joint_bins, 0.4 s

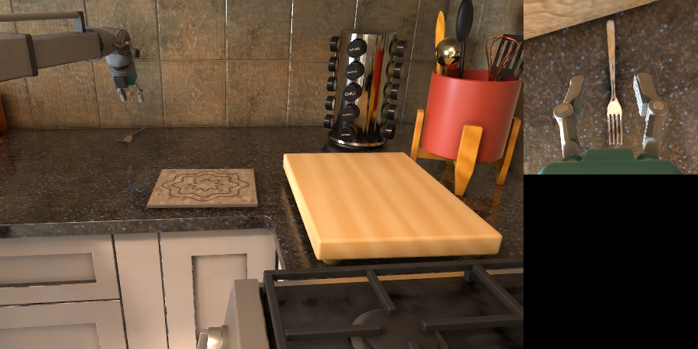R joints -69 211 204 5 -63 -11, 395 921 1029, 9 45 -89, 98 -21 -1, 40. Torso joints 703. Camera 636 -370 1309, 11 92 -38, 99 -11 2

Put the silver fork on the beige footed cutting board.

128 128 129 128 127 128 146 96
